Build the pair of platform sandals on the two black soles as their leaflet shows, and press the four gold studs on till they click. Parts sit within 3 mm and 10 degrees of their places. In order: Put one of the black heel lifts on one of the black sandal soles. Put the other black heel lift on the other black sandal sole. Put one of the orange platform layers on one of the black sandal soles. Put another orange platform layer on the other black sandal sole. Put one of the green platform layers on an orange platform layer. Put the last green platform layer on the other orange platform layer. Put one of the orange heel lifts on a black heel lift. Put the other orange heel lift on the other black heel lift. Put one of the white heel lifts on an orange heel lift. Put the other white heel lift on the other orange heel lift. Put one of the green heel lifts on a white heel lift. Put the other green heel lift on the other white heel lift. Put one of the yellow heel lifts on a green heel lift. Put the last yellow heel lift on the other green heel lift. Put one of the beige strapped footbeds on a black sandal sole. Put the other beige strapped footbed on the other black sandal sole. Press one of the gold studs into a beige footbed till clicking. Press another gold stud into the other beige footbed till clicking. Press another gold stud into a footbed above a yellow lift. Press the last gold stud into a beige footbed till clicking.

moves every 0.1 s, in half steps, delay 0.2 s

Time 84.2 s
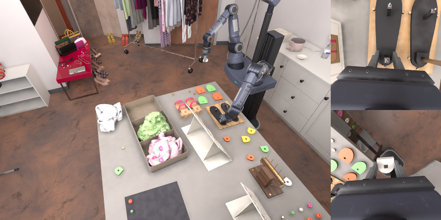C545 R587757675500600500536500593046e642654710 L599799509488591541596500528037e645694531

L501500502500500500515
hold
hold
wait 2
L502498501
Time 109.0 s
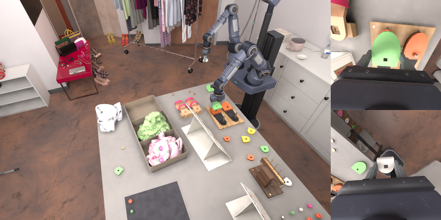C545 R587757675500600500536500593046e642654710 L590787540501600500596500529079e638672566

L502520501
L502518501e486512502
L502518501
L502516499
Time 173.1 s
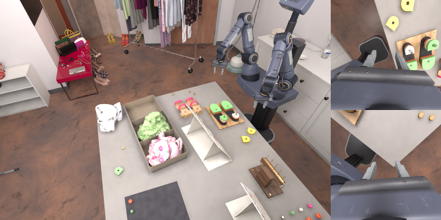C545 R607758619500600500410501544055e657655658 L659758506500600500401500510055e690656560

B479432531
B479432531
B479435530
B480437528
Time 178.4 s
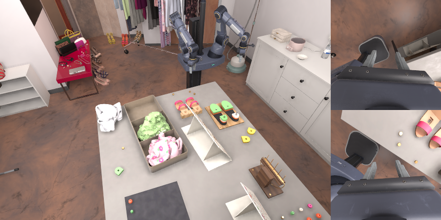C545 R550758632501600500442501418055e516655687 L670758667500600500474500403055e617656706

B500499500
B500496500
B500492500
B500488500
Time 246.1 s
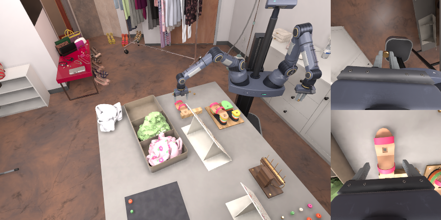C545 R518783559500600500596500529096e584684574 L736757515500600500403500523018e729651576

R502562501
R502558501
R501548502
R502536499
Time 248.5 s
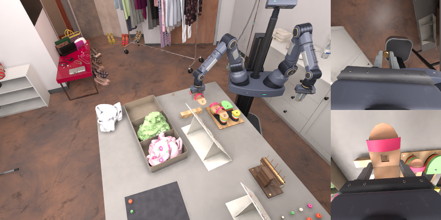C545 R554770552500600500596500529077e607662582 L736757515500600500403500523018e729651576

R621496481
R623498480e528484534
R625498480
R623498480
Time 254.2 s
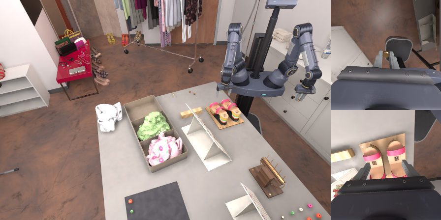C545 R601767552500600499599500514092e621652602 L736757515500600500403500523018e729651576

R390508574501532502470
R390516574501530502500
R390526574501530502500
R393530571501530502500
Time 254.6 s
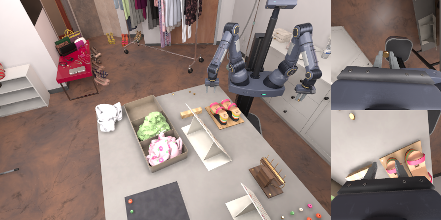C545 R578768567500600499600500491048e616653608 L736757515500600500403500523018e729651576

R391534572501530502500
R393534571501528502500
R394534573501528502500
R394534573501530502500
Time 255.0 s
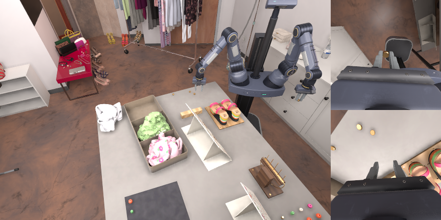C545 R556775582500600500595500470042e610657593 L736757514500600500403500523018e729651576

R396534573501530502500
R396534573501530502500
R397534570501528502500
R402532567500528500500
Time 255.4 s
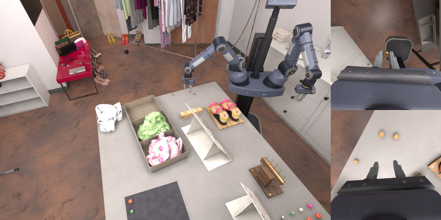C545 R533783597500600500587500450042e592670585 L736757515500600500403500523018e729651576

R411528560498526501500
R434520545499520502500
R457512531501512502500
R478504517501506502500
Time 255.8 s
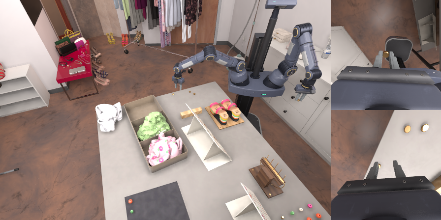C545 R513790611501600500575500434042e576687587 L736757515500600500403500523018e729651576

hold
R501498502
hold
hold
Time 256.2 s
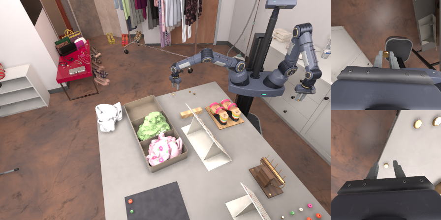C545 R509791614500600500573500431042e571693589 L736757515500600500403500523018e729651576

hold
hold
hold
R502496501
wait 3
R496506493
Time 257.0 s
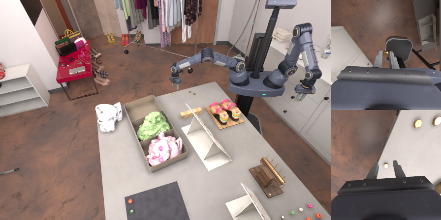C545 R509791614500600500573500431042e572692589 L736757515500600500403500523018e729651576

R487516485
R477532475
R472540473498502501500
R479544477
R489538489
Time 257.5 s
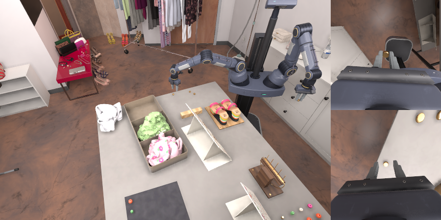C545 R506794611500600500573500431042e570696588 L736757515500600500403500523018e729651576

R497528497
R500520500501500502460
R502510501500500500460
R502502501500500500460
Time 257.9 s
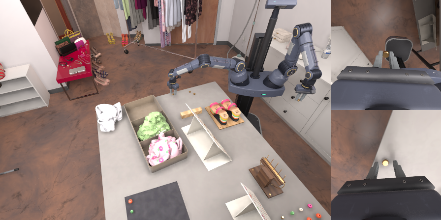C545 R502803607500600500572500431042e566704587 L736757515500600500403500523018e729651576

hold
R502496501500500500472
R502498501
R502496501
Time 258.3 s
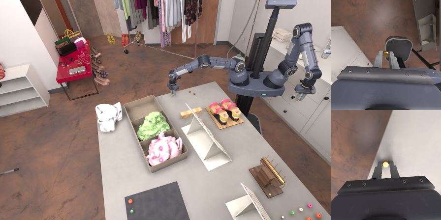C545 R502805607500600500572500431019e566705587 L736757515500600500403500523018e729651576

R502480499
R509460495500498500500
R532444474500490500500
R557436451500480500500
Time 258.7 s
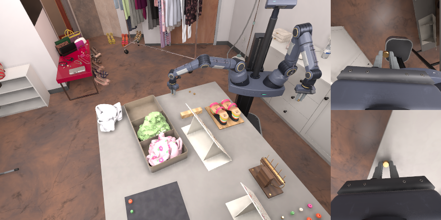C545 R502802607500600500572500431019e566704587 L736757515500600500403500523018e729651576

R577438433500474500500
R585446425500472500500
R588450422500470500500
R589450423500470500500
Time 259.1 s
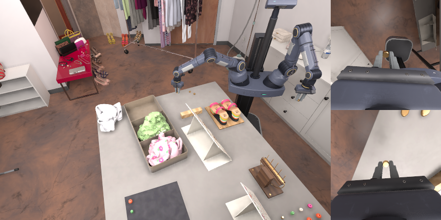C545 R515790596500600500582500442019e576689582 L736757514500600500403500523018e729651576

R589450423499470498500
R589450423501470498500
R590450421502470499500
R589452423500472500500
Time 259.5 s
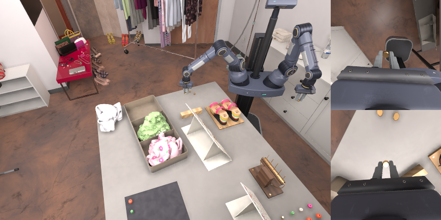C545 R533780579500600499592500462019e592673579 L736757515500600500403500523018e729651576

R588454422499470498500
R592458419499468498500
R592470419500470500500
R595478417500470500500
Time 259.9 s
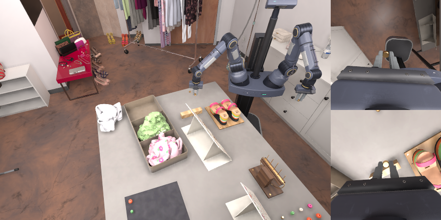C545 R551770562500600500599500483019e607662581 L736757515500600500403500523018e728651576

R593488418499468498500
R593494418499468498500
R595496416500468500500
R595494416500468500500
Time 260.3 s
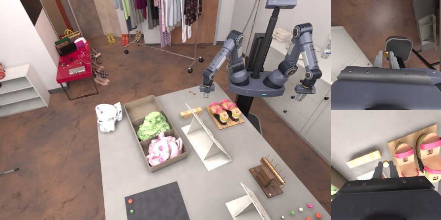C545 R571766544500600500600500506019e617658582 L736757515500600500403500523018e729651576

R593494418499468498500
R593496418499468498500
R595496416498468501500
R595496416498468501500
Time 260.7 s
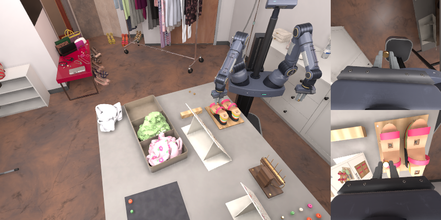C545 R590766526500600500596500529019e625658577 L736757514500600500403500523018e729651576

R595496417500468500500
R595496416499468498500
R593494416499468498500
R592494419498470499500
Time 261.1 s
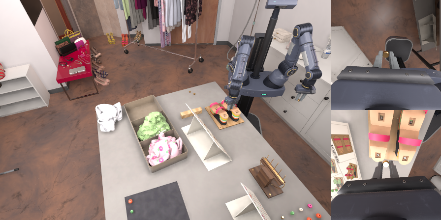C545 R611765507500600501586500551019e633661568 L736757514500600500403500523018e729651576

R582496428498472501500
R570498439498476501500
R552498456500482500500
R530498475499490498500
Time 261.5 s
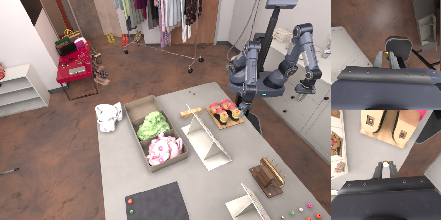C545 R629764490500600500573500568019e641666559 L736757514500600500403500523018e729651576

R513498488
hold
hold
hold
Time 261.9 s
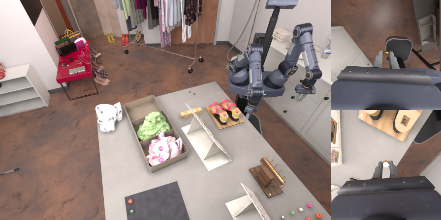C545 R634764485501600500568500573019e644670554 L736757514500600500403500523018e729651576

hold
hold
R497498503
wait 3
B500500499
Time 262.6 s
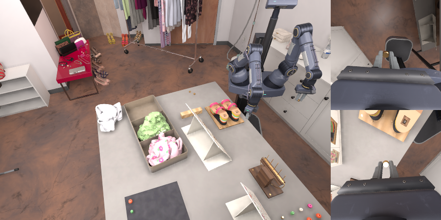C545 R634764485501600500568500573019e644670554 L736757514500600500403500523018e729651576

B499501493
B497503480
R499500504 B495505464
B494507451
B493508440
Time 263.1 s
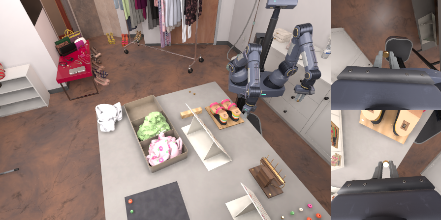C545 R630764488500600500571500570019e643670556 L733757513500600500404500527018e728651576

B491510432
B490511427
B491511426
B491510427
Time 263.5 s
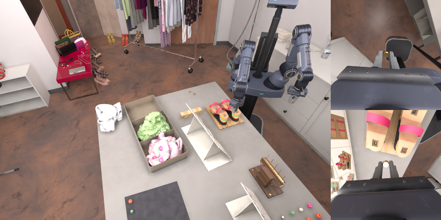C545 R612765504501600500583500556019e638670568 L719757510500600500410500544018e726651573

B491509431
R501498502 B492508438
B494508448
B495506460
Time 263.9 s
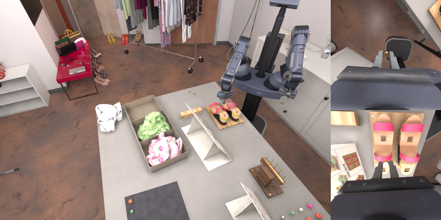C545 R597765526500600500593500538019e635670583 L702757510500600500421500562018e721651570

B497503475
hold
hold
hold
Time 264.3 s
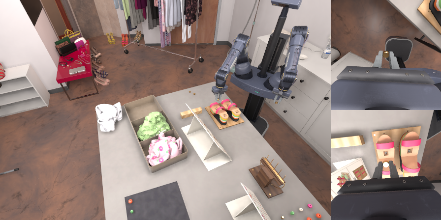C545 R591764538500600499596500528019e634670592 L694757511500600500428500569018e718651568

hold
hold
hold
R501500502
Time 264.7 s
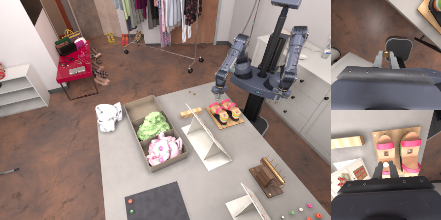C545 R591764538500600500596500528019e634670593 L694757511500600500428500569018e718651568

R502512499
R503528497500498500500
R503552497
R502570499
R501576502
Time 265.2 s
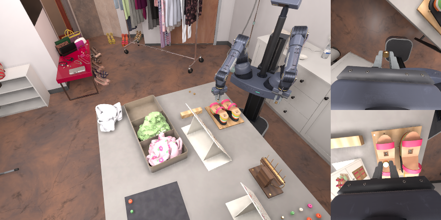C545 R591767537500600500596500529019e634671591 L694757511500600500428500569018e718651568

R501566502
R502542501
R503526503
R501512502
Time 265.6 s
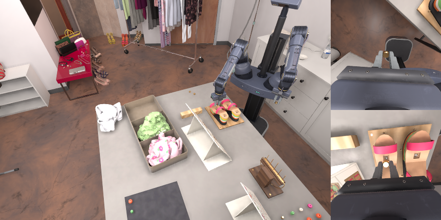C545 R591782537500600500596500529019e631677586 L694757511500600500428500569018e719651568

hold
hold
hold
hold
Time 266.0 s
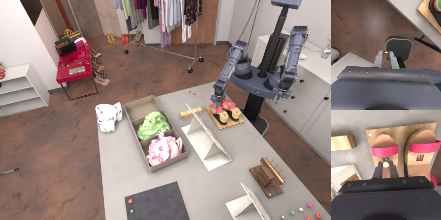C545 R591786537500600500596500529019e631679585 L694757511500600500428500569018e719651569

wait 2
R501508504
R501516504501500502500
R501520504
R501514502
R502512501
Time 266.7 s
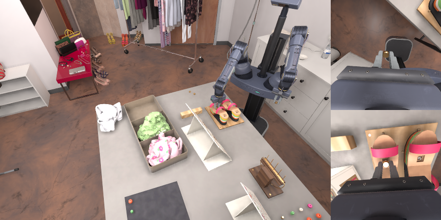C545 R591788537500600500596500529019e631679584 L694757511500600500428500569018e719651568

R502508501500498500510
R501504502500500500508
R501500502500500500500
R501498502
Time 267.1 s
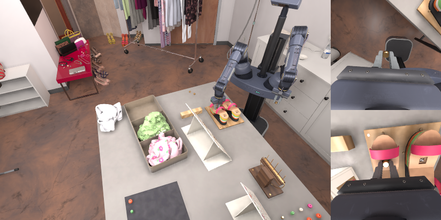C545 R591791537500600500596500530019e630681583 L694757511500600500428500569018e719651569

hold
hold
hold
R501492502
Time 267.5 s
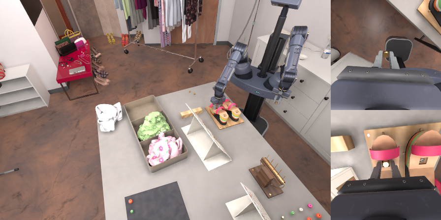C545 R591791537500600500596500530027e630681583 L694757511500600500428500569018e719651569

R501488502
R502486501
R502488501
hold
R501496502
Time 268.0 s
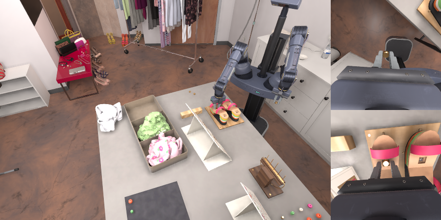C545 R591789537500600500596500530027e631680583 L694757511500600500428500569018e719651568

R501498502500500500473
hold
hold
hold
hold
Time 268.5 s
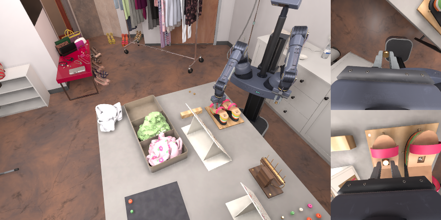C545 R591788537500600500596500530027e631680584 L694757511500600500428500569018e719651568

hold
hold
R502504501
R501510502
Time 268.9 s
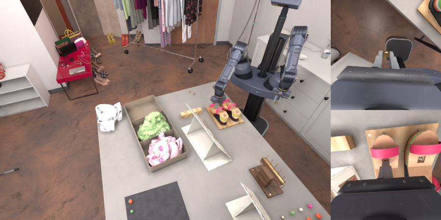C545 R591788537500600500596500530000e631680584 L694757511500600500428500569018e719651569

R501516502
R501516502
R502518501
R502522501
